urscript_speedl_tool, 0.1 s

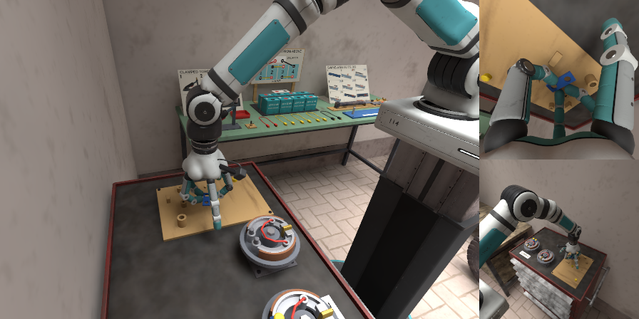R -65 430 499, 0 100 0, -100 0 -6, 19, tips 0 -16 132, 92 -30 144, 10 15 133, -10 15 132, -95 -31 143. Base. Camera 476, 3 52 85, 100 -5 0

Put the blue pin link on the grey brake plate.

speedl(in_tool([0.163, -0.115, -0.120, -0.01, -0.01, -0.32]), a=5)
rq_move(249)
set_thumb([0.000, 0.000, 0.000])
set_index([0.000, 0.000, 0.000])
set_middle([0.006, -0.009, -0.002])
set_ring([0.000, 0.000, 0.000])
set_little([0.000, 0.000, 0.000])
set_base([0.000, 0.000, 0.00])
